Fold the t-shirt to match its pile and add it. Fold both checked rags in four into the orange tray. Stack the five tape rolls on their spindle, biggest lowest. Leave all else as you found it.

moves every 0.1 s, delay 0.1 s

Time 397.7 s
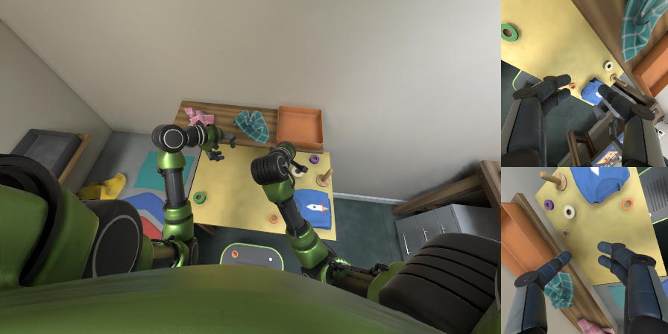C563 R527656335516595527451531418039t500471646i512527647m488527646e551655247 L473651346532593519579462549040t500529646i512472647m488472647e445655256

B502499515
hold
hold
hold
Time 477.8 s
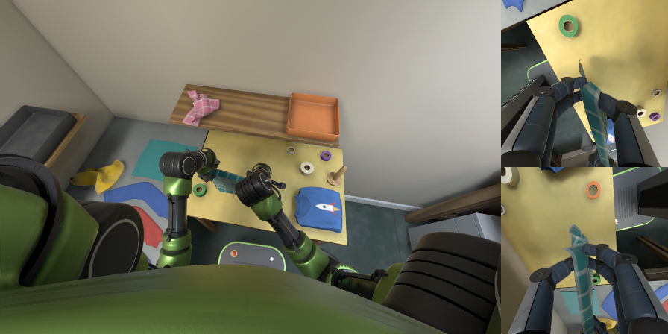C563 R507668315503600508470509405000t500495642i512505644m488505644e554653238 L460668330503600508558492581000t500503641i512496644m488496645e443651233

L500500499
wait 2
R501500501 L501499501
R501500503 L501499503
R503500507 L502499507
R504499512501500500500 L503499512
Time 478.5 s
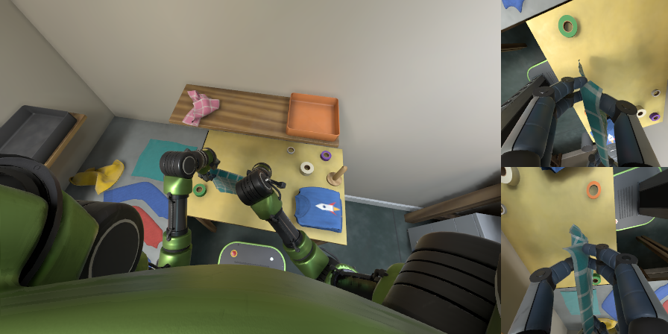C563 R507669316503600508470509405000t500495642i512505644m488505644e553653238 L460668331503600508559492581000t500503641i512496644m488496645e443651234

R505499517 L505499517
R506499521 L506500521501500500500
R506499523 L506500524
R507499525501500499500 L507500525
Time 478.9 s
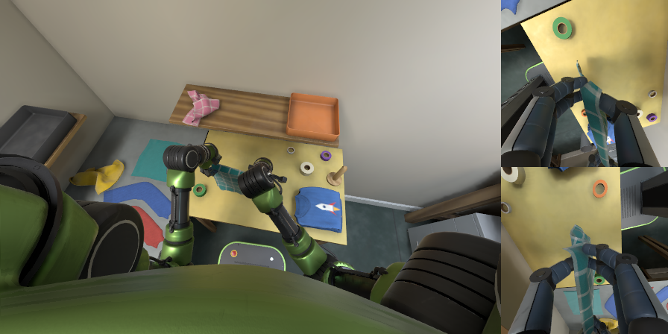C563 R509669322503600509470509405000t500495642i512505644m488505644e551653241 L462669337503600509559491581000t500503641i512496644m488496645e443653241

R508499525 L507499525
R508499525 L507499524501500500500
R508500524501500500500 L507500524
R508500524 L507501524502500499500
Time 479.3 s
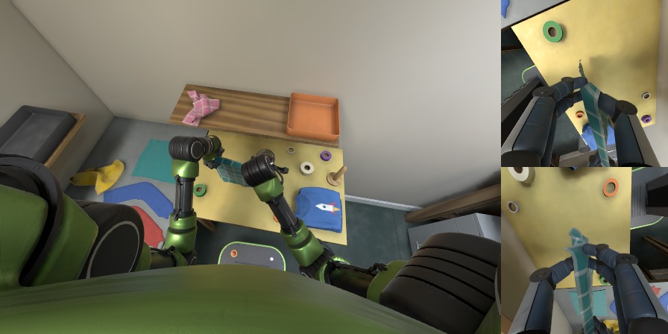C563 R511668330504599509470510405000t500495642i512505644m488505644e549653245 L464669345503600509559491581000t500503641i512496644m488496645e444653249

R508502524502500500500 L508503525
R508504524 L508504524
R508507523m500488494 L508506523
R508510521 L507509521501499500500
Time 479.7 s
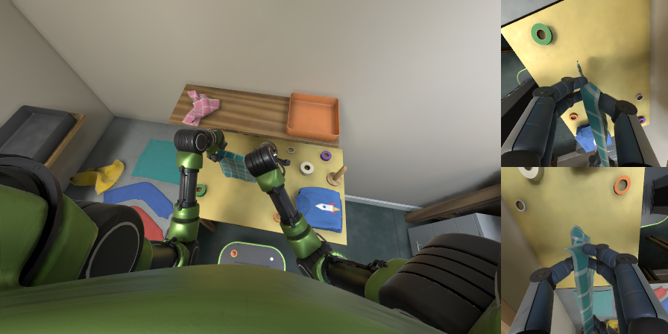C563 R514670338504599511470511405000t500495642i512505644m488505644e547652248 L467670353503599510559490580000t500503641i512496644m488496645e445653256

R506514513501500500500 L505514514
R502518503 L501518503
R499520493 L498520493501500500500
R497520486 L496520486
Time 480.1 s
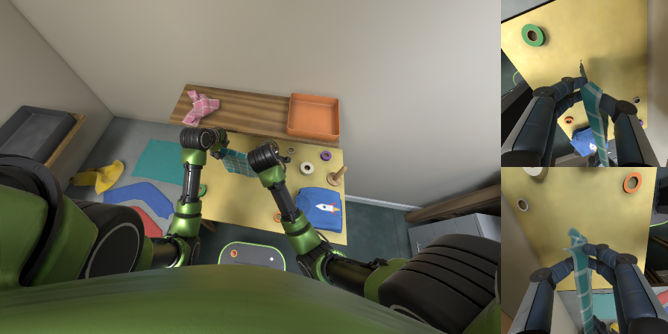C563 R516677341504599511471512405000t500495642i512505644m488505644e550654248 L469677356503599511557489582000t500503641i512496644m488496645e447655255

R496519482 L495519482
R495519481 L495519482500499500500
R495519481 L495518481499498500500
R495519481499500500500 L494518481
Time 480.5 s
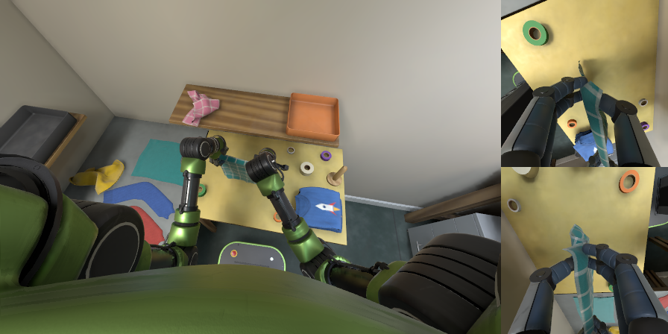C563 R513681336504599511470512405000t500495642i512505644m488505644e550653243 L466682351503599511557489581000t500503641i512496644m488496645e444653249

R495518481 L494518480499497500500
R495518480 L494517480
R494517479499500501500 L494517479499497500500
R494517479 L494516479
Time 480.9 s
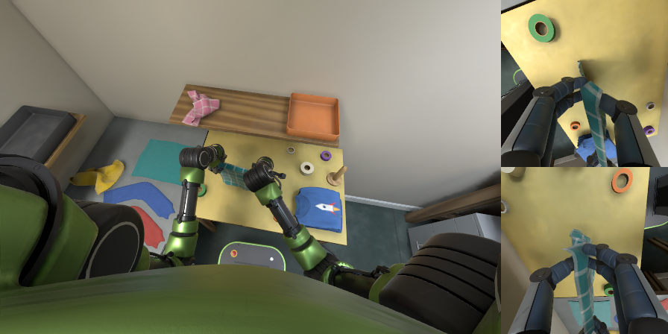C563 R511687330504599510470511405000t500495642i512505644m488505644e553653239 L464687345503599510555490583000t500503641i512496644m488496645e443653241

R494516479499500501500 L494517479499498500500
R495517480 L494517480499498500500
R495517480498500500500 L494517480498497500500
R495517480 L494517480
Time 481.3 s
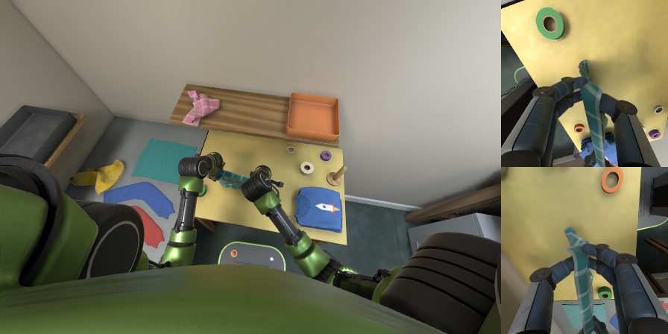C563 R509693324503600509470510405000t500495642i512505644m488505644e555653235 L462693339503600509553491584000t500503641i512496644m488496645e443651234

R494517479498500501500 L494517479498497501500
R494517479498500501500 L494517479
R494517479 L494517479498497501500
R495517479498500501500 L494517479498497500500
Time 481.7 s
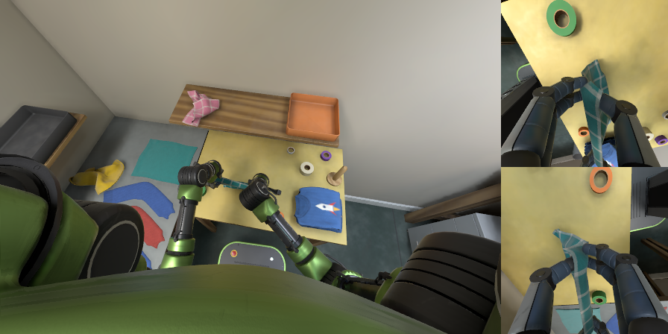C563 R507699317503600507470508405000t500495642i512505644m488505644e558653233 L460699332502600507551493586000t500503641i512496644m488496645e442650228

R495517479498500501500 L494517480498497500500
R495517480498500501500 L494517480498497500500
R495516481 L494515481
R495514483498500501500 L495514483499498501500
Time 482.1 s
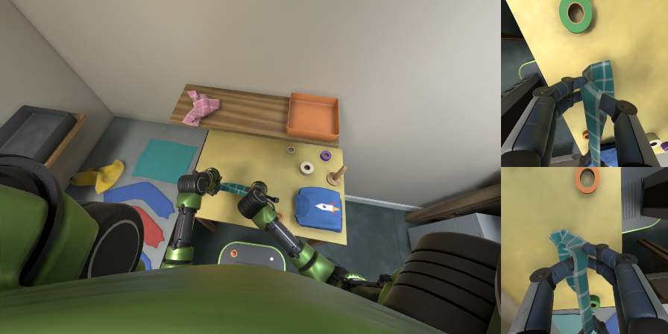C563 R505705310502600505470505405000t500495642i512505644m488505644e560653231 L458705326502600505548495588000t500503641i512496644m488496645e442648222

R496511486 L496511486499498501500
R497508490 L497508489
R499505493499500500500 L498505493499499500500
hold
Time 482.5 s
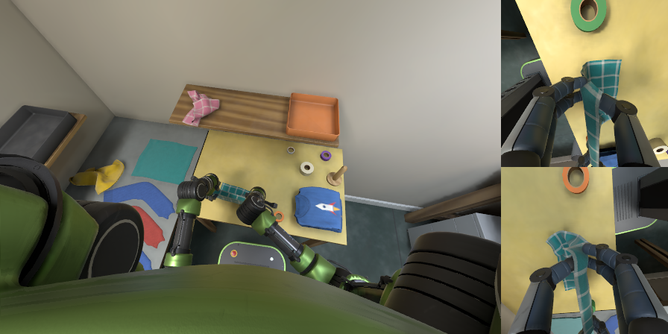C563 R504707308501600504469504405000t500495642i512505644m488505644e562653230 L457707323501600504547496588000t500503641i512496644m488496645e442647219

R500501498
hold
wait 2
R501500501 L501500502
R502501504499500501500 L502501504499500500500
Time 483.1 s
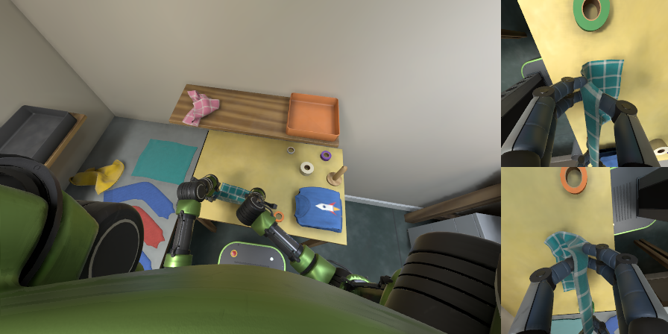C563 R504708307501600503470504405000t500495642i512505644m488505644e562653230 L457708323501600503546497589000t500503641i512496644m488496645e442647219

R504503508498500501500 L504502508498500501500
R505505512497500501500 L506504511497500501500
R505508515496500502500 L507507515496500501500
R505510518495500502500 L508510516495500501500
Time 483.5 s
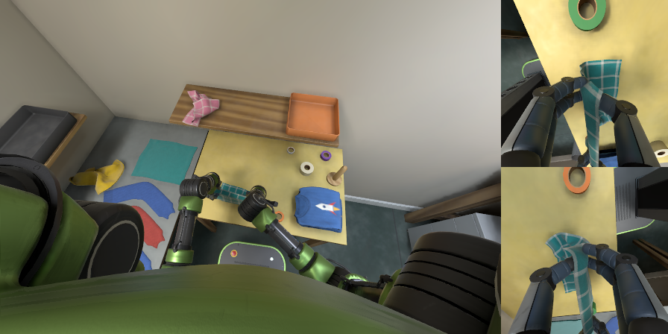C563 R505709311500600501470501405000t500495642i512505644m488505644e560653232 L458709326500600500546500589000t500503641i512496644m488496645e442649224

R505512519495500502500 L508512517495500502500
R504512520495501502500 L508513516495500502500
R503513520495501502500 L507514516495500502500
R502515519495501502500 L507514515495499502500
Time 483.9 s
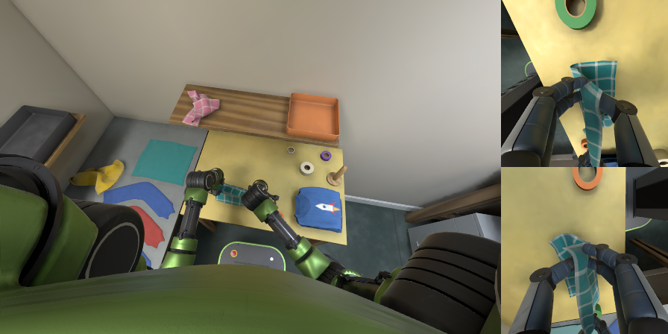C563 R507714318498600493469493405000t500495642i512505644m488505644e556653235 L461714331498600494546507588000t500503641i512496644m488496645e442651233

R501515519495500502500 L506515514495499502500
R501516518495501502500 L506516513495499502500
R501516517495501502500 L506516512494499501500
R500517517495501502500 L505517511494499502500
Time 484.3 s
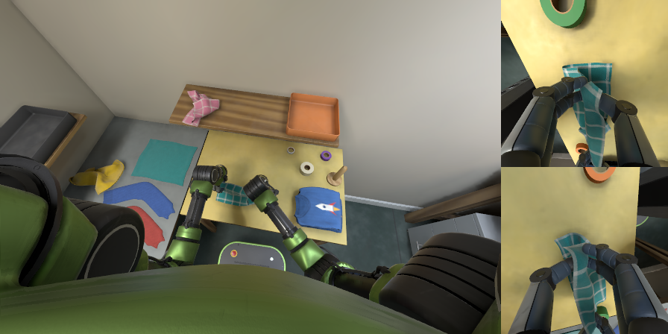C563 R507719323495599488469487406000t500495642i512505644m488505644e551653241 L463719335496599488545512588000t500503641i512496644m488496644e443653241

R499517516495500501500 L505516510495499502500
R497517516495500501500 L504517509495499502500
R495517516495500502500 L504517509495499502500
R494517514494500502500 L503517508494499502500
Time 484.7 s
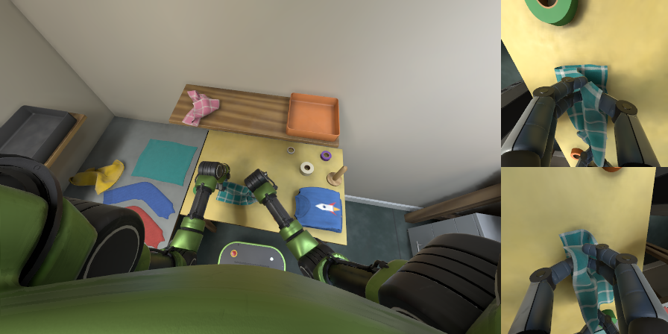C563 R506724328494598482469481407000t500495642i512505644m488505644e547652248 L464724338494598482544519588000t500503641i512496644m488496644e444653249

R494516511495500502500 L502517506495499502500
R496515508496500502500 L502516504496499502500
R497512504497500501500 L501513502497499501500
R499508502498500501500 L501510500
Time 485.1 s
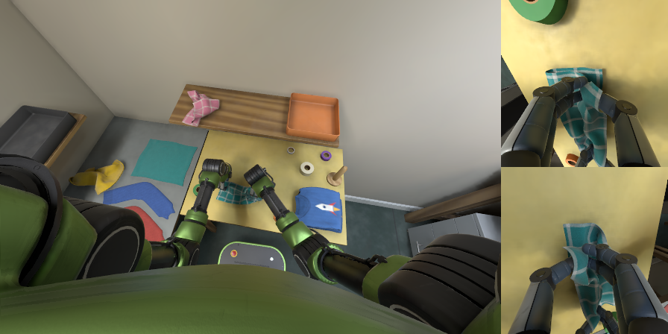C563 R506731331492597476470475408000t500495642i512505644m488505644e547653255 L466732340492597476541525588000t500503641i512496644m488496644e447655254

R499504501 L500505499499500500500
L500502499
hold
hold
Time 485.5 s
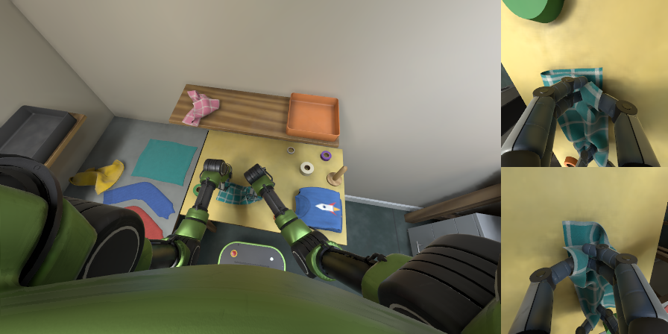C563 R505732332492597476470474408000t500495642i512505644m488505644e546652256 L466733340492597476542525587000t500503641i512496644m488496644e447655255

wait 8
R501497497 L501498499
R502495495501500500500 L500495498501500500500
R503491492502500499500 L500490497502500500500
R503487489503500499500 L499486495503500499500
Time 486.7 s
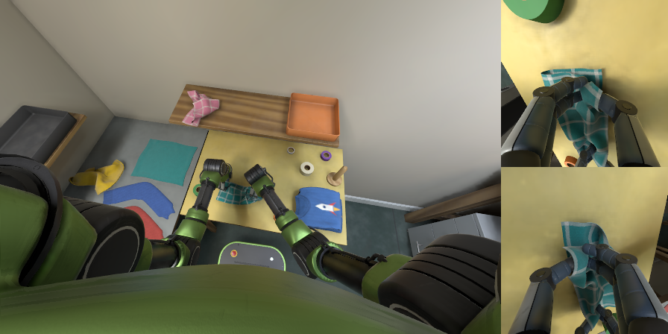C563 R506731331492597476470475408000t500495642i512505644m488505644e547653254 L466732340492597477542525588000t500503641i512496644m488496644e447655254

R504483485504500498500 L499482494504501499500
R505481482505500498500 L499480493505501498500
R505479481505500498500 L498478491505501498500
R505478480505500498500 L498478490505501498500
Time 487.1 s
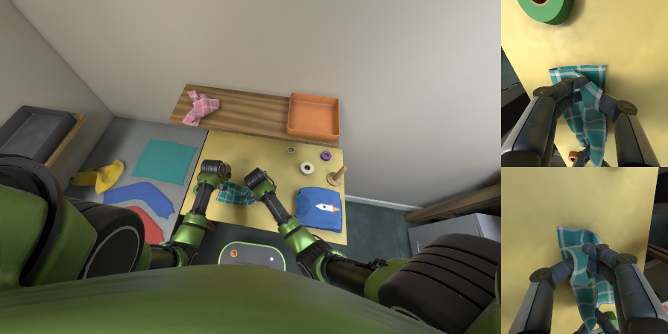C563 R507726326494598482470481407000t500495642i512505644m488505644e550654247 L465726338494598482543519588000t500503641i512496644m488496644e446655248

R504478480505500498500 L497478489505500498500
R503478480506500498500 L497478488506500498500
R503478480505501498500 L496477487506500498500
R502478480505500498500 L496477485505500498500
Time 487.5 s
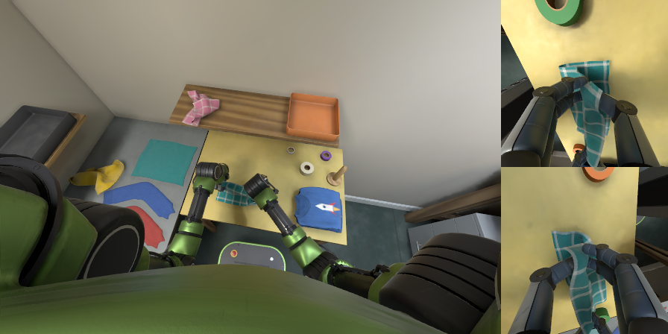C563 R507717320496599488468487406000t500495642i512505644m488505644e552653239 L463717335496599488545513589000t500503641i512496644m488496644e443653241

R502478480505500498500 L495477484505500498500
R502478480505500498500 L494478483505500498500
R501480479506500498500 L493480480506500498500
R500482477506500498500 L493482478506500498500
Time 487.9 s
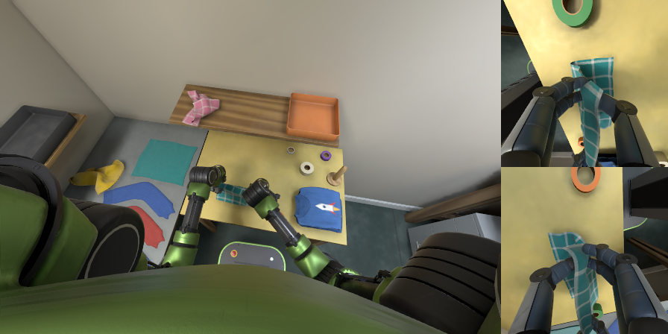C563 R508710314498600494468493406000t500495642i512505644m488505644e557653234 L461710330498600494545506589000t500503641i512496644m488496645e442651233

R497486475506500498500 L493486475507500498500
R495489473506500498500 L492489474507500498500
R494495473505500498500 L491495473506500499500
R493501473504500499500 L491500473504500499500
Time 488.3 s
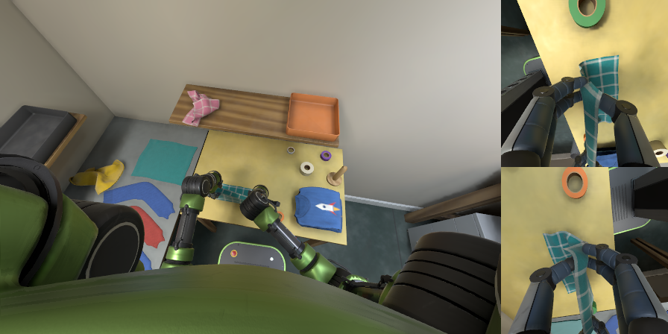C563 R506706306500600501468501405000t500495642i512505644m488505644e562653229 L459707323500600501545499589000t500503641i512496644m488496645e441648221

R493509475503500499500 L492508475
R494515478501500500500 L493515478
R495518483499500500500 L494518483499500500500
R496518486497500501500 L495517487498500501500
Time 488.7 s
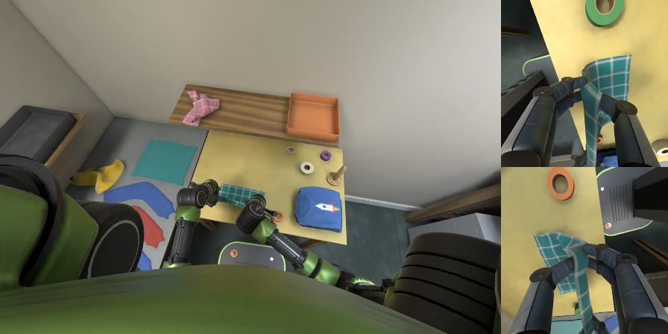C563 R504710299501600503468503405000t500495641i512505644m488505644e566652229 L456710316501600503545497589000t500503641i512496644m488496645e442644213

R497515490497500501500 L497514491497500501500
R499512493497500501500 L498511494
hold
hold
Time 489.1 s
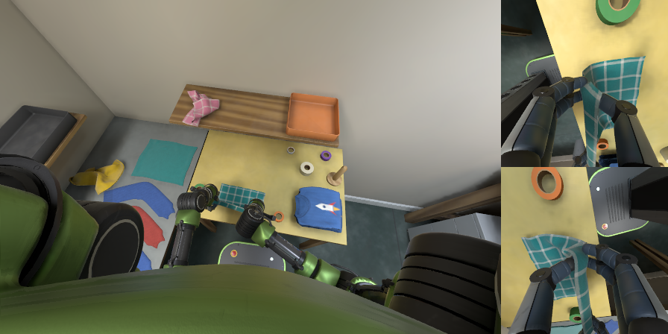C563 R503714297500600500468500405000t500495641i512505644m488505644e566652229 L455714313500600500545500589000t500503641i512496644m488496645e442644212

hold
hold
R501501502 L500500501
R502501504499499500500 L501500502499500500500
R503500509499498500500 L501499505
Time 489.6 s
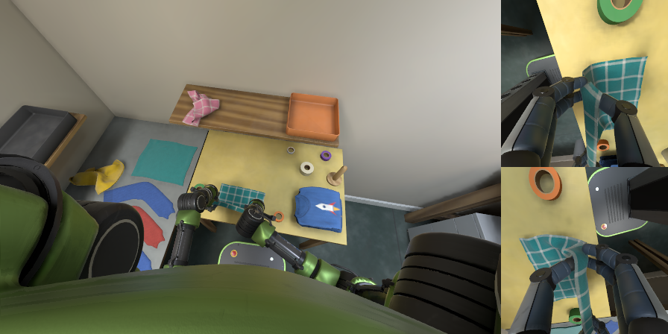C563 R503714297500600500468500405000t500495641i512505644m488505644e566652229 L455714313500600500545500589000t500503641i512496644m488496645e442644213

R505500512498497501500 L502499507498500500500
R506500517498497501500 L503499510
R507501519498496501500 L505499512498500501500
R507501522497496501500 L505499515497500501500
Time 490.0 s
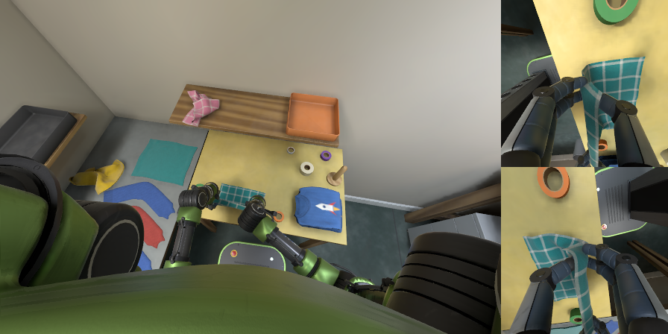C563 R504714302499600498471498404000t500495642i512505644m488505644e564652229 L456714316500600498545502589000t500503641i512496644m488496645e441646216

R507502523497497501500 L505501517496500501500
R506504523496498501500 L505504518495500501500
R506507521495499501500 L505507519495500501500
R505510520495499501500 L505510519495500501500
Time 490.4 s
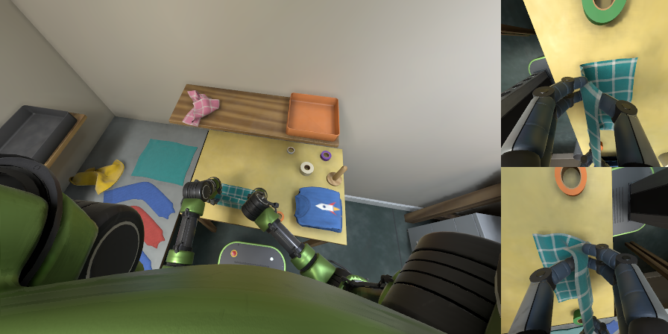C563 R506716309498600493474493404000t500495642i512505644m488505644e560653231 L458715321498600493545507589000t500503641i512496644m488496645e441649224

R505512518495500501500 L505511519495500501500
R505513518495500501500 L505513518495500501500
R505513517495500502500 L505513518495500501500
R505514517495500502500 L505514517495500501500
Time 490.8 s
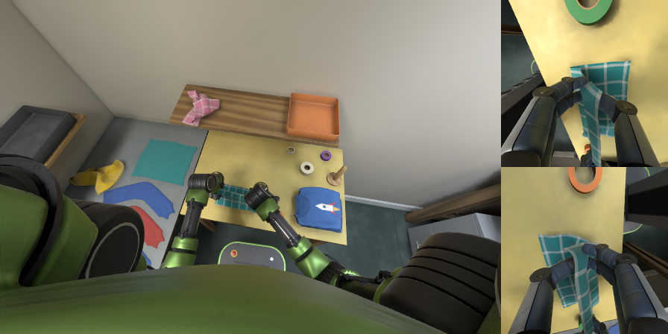C563 R508720315497599486475486404000t500495642i512505644m488505644e555653235 L460720328497599487545513588000t500503641i512496644m488496645e442651234

R505514517496500502500 L505514517495500501500
R505514517496500501500 L505514517495500502500
R505515517495500501500 L504514517495500502500
R505515517495500501500 L504514517495500502500
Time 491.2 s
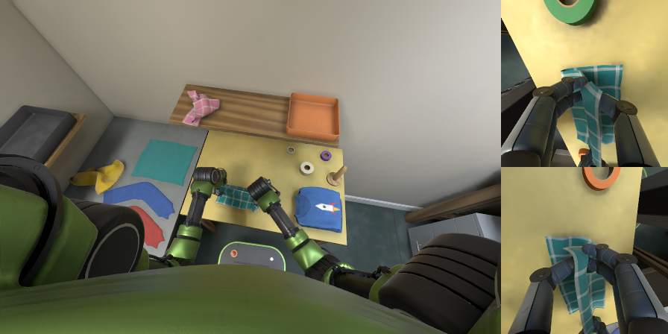C563 R509725320495598481475481405000t500495642i512505644m488505644e552653241 L461724333495598482545519587000t500503641i512496644m488496645e443653243

R505514517495500501500 L504514517495500501500
R505512515496500501500 L504512516496500501500
R504510514497500501500 L504510514497500501500
R503508510498500501500 L503508510497500501500
